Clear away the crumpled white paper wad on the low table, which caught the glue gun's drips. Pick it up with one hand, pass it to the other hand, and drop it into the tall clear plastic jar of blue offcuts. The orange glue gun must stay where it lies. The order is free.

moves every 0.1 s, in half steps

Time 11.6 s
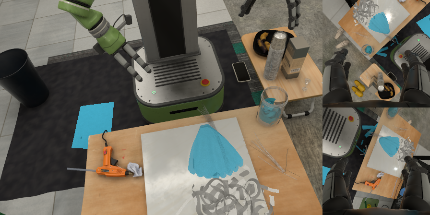C553 R455645404541591492549471418126t518426647i518574647m482574647r482426647e434593485 L558626419482593469422506562126t518574647i518426647m482426647r482574647e523597493

R500502500 L500502500t500499500i500501500m500501500r500499500
R497506492500504500500t500506500i500494500m500494500r500506500 L491506493500504500500t500494500i500506500m500506500r500494500
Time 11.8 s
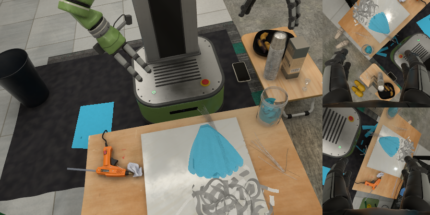C553 R455646404541591492549471418126t518426647i518574647m482574647r482426647e434593485 L558626419482593469422506562126t518573647i518427647m482427647r482573647e523597493

R492510477502510498500t500512500i500489500m500489500r500511500 L478512479502510502500t500488500i500512500m500512500r500488500
R488516460504518496500i500489500m500489500r500511500 L464520464502518504500t500488500i500512500m500512500r500488500
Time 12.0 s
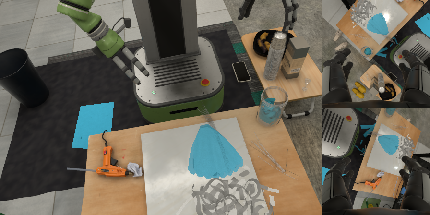C553 R454647400542590491545471415115t518435647i518566647m482566647r482434647e434594483 L555627416480593471425504566115t518565647i518435647m482435647r482565647e524597492

R484522446506524497500t500509499i500489499m500489499r500511499 L453526451501526506500t500491500i500511500m500511500r500489500
R482526440506528497500t500506500i500489500m500489500r500511500 L446530446501530506500t500494500i500511500m500511500r500489500
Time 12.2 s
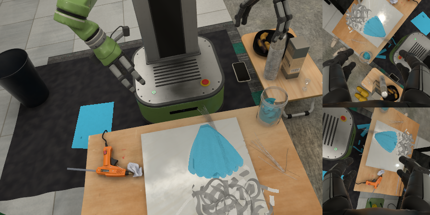C553 R452649394542590490536473411104t518440647i518559647m482559647r482441647e433594478 L549630410475593474432502574103t518560647i518441647m482441647r482559647e527598490

R480526440506528497500t500506500i500489500m500489500r500511500 L442530443499530506500t500495500i500511500m500511500r500489500
R480524440506528497500t500506500i500488500m500488500r500512500 L442530443499530508500t500495500i500511500m500511500r500489500
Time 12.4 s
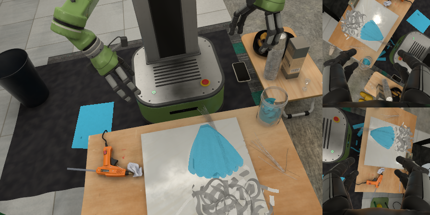C553 R450652387542590488526475407093t518443647i518553647m482553647r482447647e433595472 L543634404470593477441501581093t518557647i518448647m482448647r482552647e530599486

R481524438506528497500t500506500i500489500m500489500r500511500 L444530444499530508500t500494500i500511500m500511500r500489500
R482524440507528495500t500507500i500496500m500496500r500504500 L444528444497528510500t500493500i500511500m500511500r500489500
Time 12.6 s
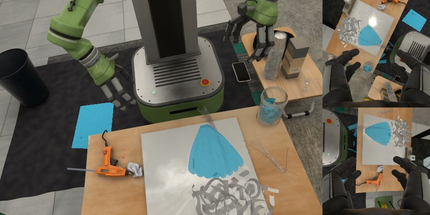C553 R448654380543589486515478404083t518447647i518546647m482546647r482454647e432595466 L537637398465592481451499587084t518553647i518454647m482454647r482546647e532599481

R482524440505528494500t500508500i500495500m500495500r500505500 L444528446497528510500t500492500i500511500m500511500r500489500
R480524440505528494500t500509500i500496500m500496500r500504500 L444528444495528510500t500491500i500512500m500512500r500488500
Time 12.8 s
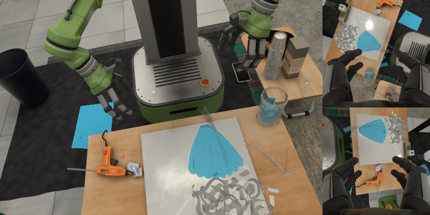C553 R446657373543589484505480402077t518452647i518545647m482545647r482455647e431595461 L530640392460590484460498592072t518548647i518460647m482460647r482540647e533599476

R480524440507528495500t500501500i500494500m500494500r500506500 L442530443495528510500t500491500i500505500m500505500r500495500
R480524440507528495500t500513499i500475496m500475496r500525496 L444530444495528510500t500491500i500505500m500505500r500495500
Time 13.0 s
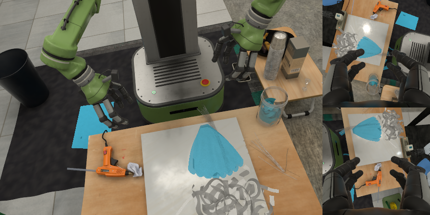C553 R444659367544588482494483402071t518454647i518541647m482541647r482459647e430595454 L524643386455589488470498595062t518542647i518465647m482465647r482535647e534599469

R481524438507528495500t500501500i500499500m500499500r500501500 L444528444495528511500t500490500
R484522446505524494500t500509499i500493499m500493499r500507499 L451524450495526511500t500496500i500508499m500508499r500492499
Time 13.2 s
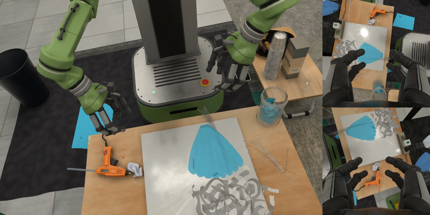C553 R442662360544588480484486402056t518460646i518532646m482532646r482468646e429594448 L518646380451587492480498598055t518537647i518466647m482466647r482534647e535598462

R488516458502520496500t500497500i500512501m500512501r500488501 L460520461495520508500t500485497i500525493m500525493r500475493
R492510477502512498500 L476512477495512506500t500498500i500502500m500502500r500498500
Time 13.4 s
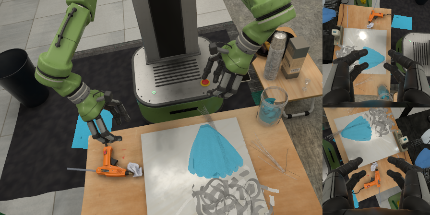C553 R441664355544587479477488403059t518460646i518536646m482536646r482464646e428593443 L514647376448585494487499599036t518531646i518478644m482478644r482522644e535596457

R495504491 L491504493t500499500i500494501m500494501r500506501
L500502500
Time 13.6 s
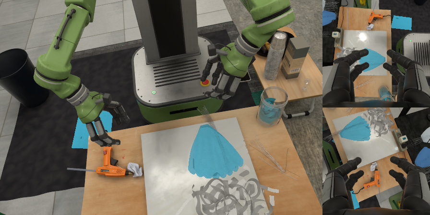C553 R441664355544587479477488403066t518458646i518541646m482541646r482459646e427592442 L513648376447585494488500599045t518532647i518472646m482472646r482528646e535596456

hold
hold
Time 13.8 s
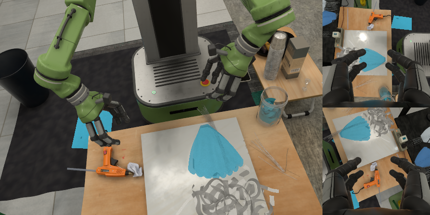C553 R441664355544587479477488403067t518458646i518541646m482541646r482459646e427592442 L513648376447585494488500599050t518533647i518467647m482467647r482533647e535596456

hold
hold
L500502502
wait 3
R502504500 L500506502
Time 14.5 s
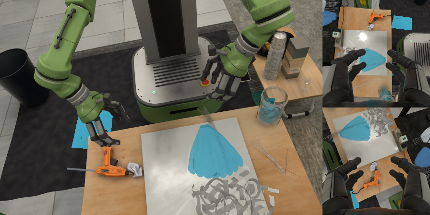C553 R441664355544587479477488403067t518458646i518541646m482541646r482459646e427592442 L513648376447585494488500599050t518533647i518467647m482467647r482533647e535596456

R502512500e502516502 L500514502e500516500
R500524502e502530504 L500526500e500528500
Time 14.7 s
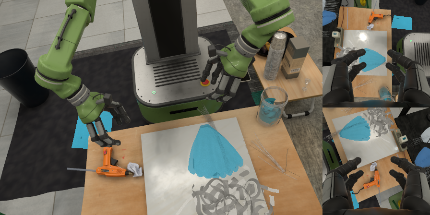C553 R441665355543587478477488404067t518458646i518541646m482541646r482459646e427593442 L513649376447585494488500599050t518533647i518467647m482467647r482533647e535597456

R500538502500502500500e500540504 L500536500e500538500
R500546500e500542502 L500544500e500544500
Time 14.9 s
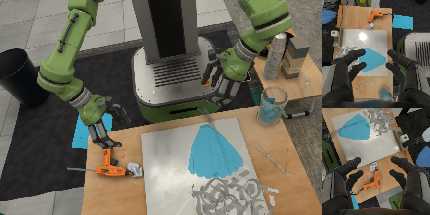C553 R441669355543587478476488404067t518458646i518541646m482541646r482459646e427598442 L513653376447585494488500599050t518533647i518467647m482467647r482533647e535601456

R500554502e500546500 L502554502e500548500
R500558500e500546498 L502558500e500546500
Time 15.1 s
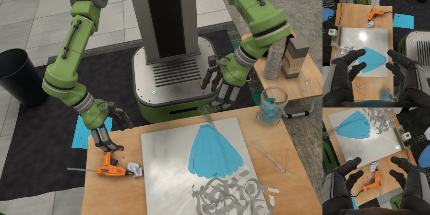C553 R441674355543587478476488404067t518458646i518541646m482541646r482459646e427603442 L514659376447585494488500599050t518533647i518467647m482467647r482533647e535606456

R500554500e500546498 L500556502e500546500
R500546502e500546500 L498548502e500546502
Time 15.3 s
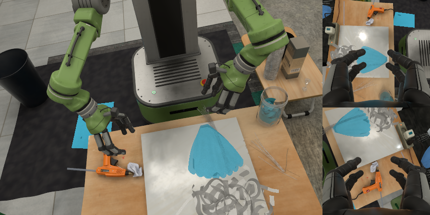C553 R441681355543587478476488404067t518458646i518541646m482541646r482459646e427608442 L514665376447585494488500599050t518533647i518467647m482467647r482533647e535611456

R500542502e500546502 L500542502e500546502
R500546502e500546500 L500546500e500546500
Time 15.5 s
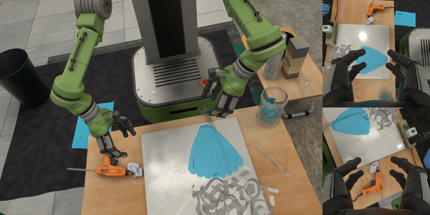C553 R441685355543587478476488404067t518458646i518541646m482541646r482459646e427613442 L513669376447585494488500599050t518533647i518467647m482467647r482533647e535616456

R500546500e500544500 L500546500e500544500
R500544500e500544500 L500544500e500542500
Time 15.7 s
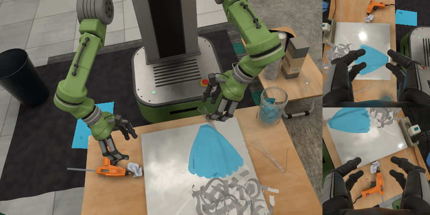C553 R441690355543587478476488404067t518458646i518541646m482541646r482459646e427618442 L513675376447585494488500599050t518533647i518467647m482467647r482533647e535621456

R500544500e500542500 L500544502e500542500
R500546502e500542500 L500544502e500544500
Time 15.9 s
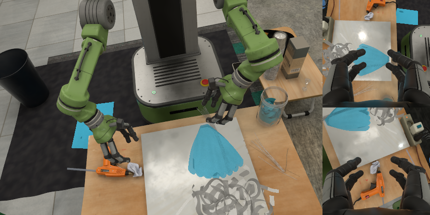C553 R441695355543587478476488404067t518458646i518541646m482541646r482459646e427622442 L513679376447585494488500599050t518533647i518467647m482467647r482533647e535626456

R500542502e500544502 L500542500e500544500
R500544500e500544502 L500544500e500544500
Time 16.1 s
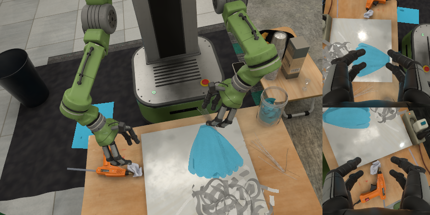C553 R441700355543587478476488404067t518458646i518541646m482541646r482459646e427627442 L513684376447585494488500599050t518533647i518467647m482467647r482533647e535631456

R500544500e500544500 L500544500e500544500
R500538500e500544502 L500538500e500544500
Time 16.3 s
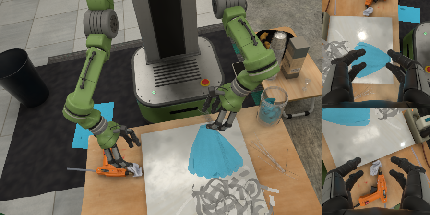C553 R441705355543587478476488404067t518458646i518541646m482541646r482459646e427632442 L513689376447585494488500599050t518533647i518467647m482467647r482533647e535636456

R500526502e500538504 L500526502e500538500
R500514502e500520502 L500516502e500520500
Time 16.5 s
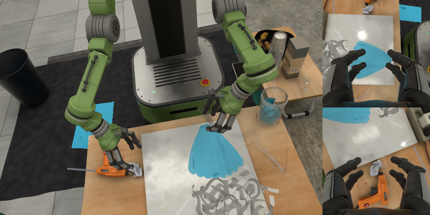C553 R441707355543587478476488404067t518458646i518541646m482541646r482459646e427636443 L513692376447585494488500599050t518533647i518467647m482467647r482533647e535640456

hold
hold
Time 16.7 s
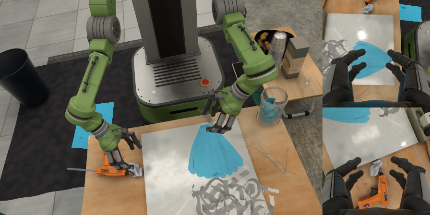C553 R441708355543587478476488404067t518458646i518541646m482541646r482459646e427637443 L513692376447585494488500599050t518533647i518467647m482467647r482533647e535641456

hold
hold
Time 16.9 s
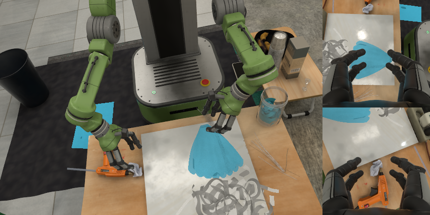C553 R441708355543587478476488404067t518458646i518541646m482541646r482459646e427637443 L513692376447585494488500599050t518533647i518467647m482467647r482533647e535641456

R505534492
R507568487
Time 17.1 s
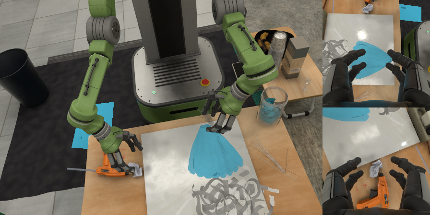C553 R442713354544587478476488404067t518458646i518541646m482541646r482459646e427637441 L513692376447585494488500599050t518533647i518467647m482467647r482533647e535641456

R509580487
R509576489
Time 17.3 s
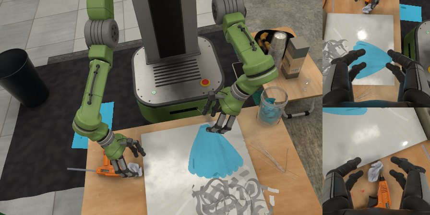C553 R443721352544587479476488404067t518458646i518541646m482541646r482459646e427636437 L513692376447585494488500599050t518533647i518467647m482467647r482533647e535641456

R507560495
R504542498
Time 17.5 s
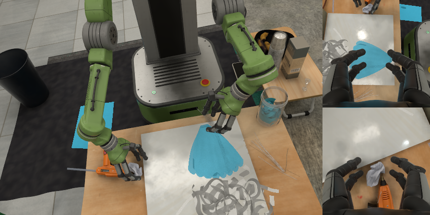C553 R443727352544587479476488404067t518458646i518541646m482541646r482459646e426635432 L513692376447585494488500599050t518533647i518467647m482467647r482533647e535641456

R502522500
R500508500
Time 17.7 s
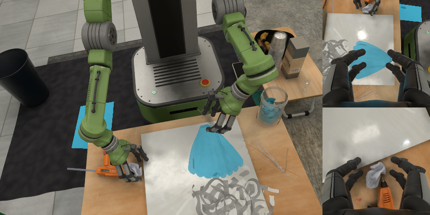C553 R443728352543587478476488404067t518458646i518541646m482541646r482458646e426634431 L513692376447585494488500599050t518533647i518467647m482467647r482533647e535641456

hold
hold
R500506500t500506500i500494500m500494500r500506500
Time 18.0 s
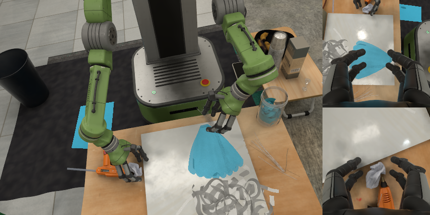C553 R443728352543587478476488404067t518458646i518541646m482541646r482458646e426634430 L513692376447585494488500599050t518533647i518467647m482467647r482533647e535641456

Rt500511500i500489500m500489500r500511500
Rt500512500i500488500m500488500r500512500
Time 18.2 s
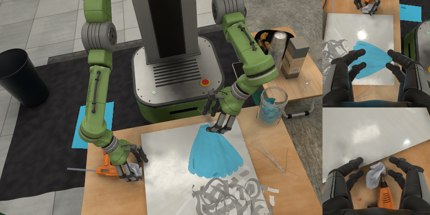C553 R443728352543588479476488404054t518465646i518535646m482535646r482462646e426634430 L513692376447585494488500599050t518533647i518467647m482467647r482533647e535641456

R500506500t500512500i500488500m500488500r500512501
Rt500512500i500488500m500488500r500512501
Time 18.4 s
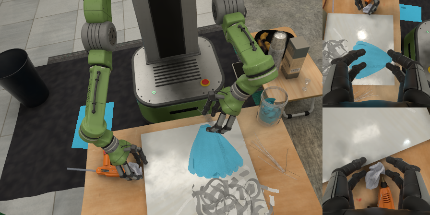C553 R443728352543588479476488404040t518472646i518529646m482529646r482468646e426634430 L513692376447585494488500599050t518533647i518467647m482467647r482533647e535641456

Rt500512500i500488500m500488500r500511501
Rt500507500i500490500m500490500r500512500
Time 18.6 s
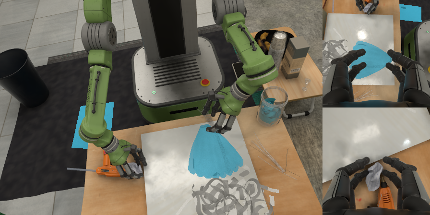C553 R443729352543588479476488404026t518480646i518521646m482522646r482474647e426634430 L513692376447585494488500599050t518533647i518467647m482467647r482533647e535641456

Rt500505500i500495500m500495500r500511500
Rt500503500i500496500m500496500r500505500
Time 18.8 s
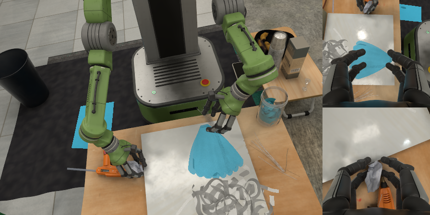C553 R443729352543588479476488404021t518481646i518518646m482518646r482479646e426634430 L513692376447585494488500599050t518533647i518467647m482467647r482533647e535641456

Ri500498500m500498500r500505500
Rt500503499i500495499m500495499r500503499
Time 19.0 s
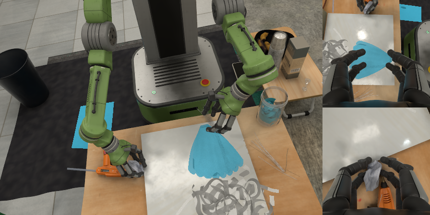C553 R443729352543588478476488404017t518483646i518517646m482517646r482482646e426634430 L513692376447585494488500599050t518533647i518467647m482467647r482533647e535641456

Rt500506498i500490497m500490497r500509497
Rt500500501i500501500m500500501r500501500
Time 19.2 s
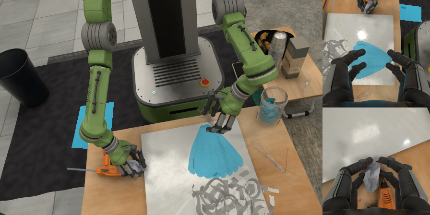C553 R443729352543587478476488404009t518487645i518512645m482512645r482486645e426634430 L513692376447585494488500599050t518533647i518467647m482467647r482533647e535641456

R500504500t500498501i500503501m500503501
hold
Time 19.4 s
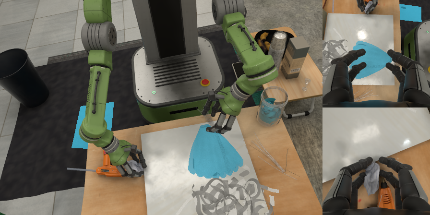C553 R443729352543587478476488404013t518485647i518514646m482514646r482485646e426634430 L513692376447585494488500599050t518533647i518467647m482467647r482533647e535641456

R500504502
R500506502
Rr500498501
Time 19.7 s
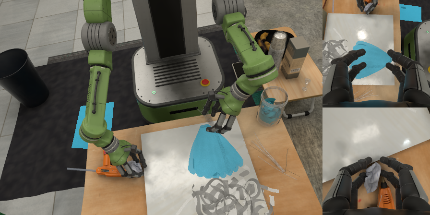C553 R443729352543587478476488404017t518483647i518516647m482516647r482485646e426634430 L513692376447585494488500599050t518533647i518467647m482467647r482533647e535641456

R500508502
Rr500498502
Rr500498502
R502510502r500497502
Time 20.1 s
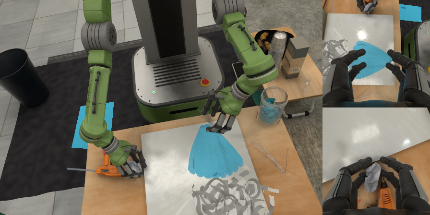C553 R443729351543588478476488404017t518483647i518516647m482517647r482484646e426634430 L513692376447585494488500599050t518533647i518467647m482467647r482533647e535641456

Rr500497502
hold
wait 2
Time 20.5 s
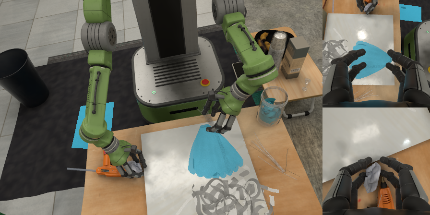C553 R443729351543588478476488404017t518483647i518516647m482517647r482484646e426634429 L513692376447585494488500599050t518533647i518467647m482467647r482533647e535641456

R502500504r500497503
R502490504r500496503
